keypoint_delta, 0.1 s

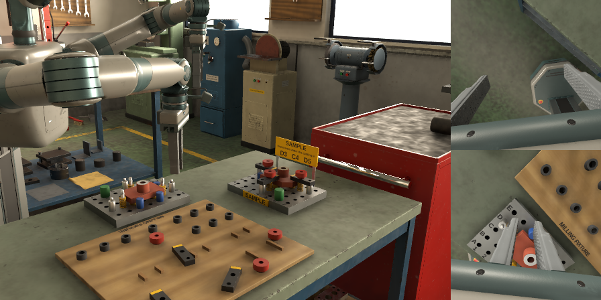R -130 424 1164, 0 100 1, -14 1 -99, 27. L -97 267 1652, 0 100 0, -2 0 -100, 128. Base. Camera 540, 0 31 95, 100 -1 0

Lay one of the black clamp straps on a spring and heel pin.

R517496454512500502490500498 L500500500500500499500500499 B500500500
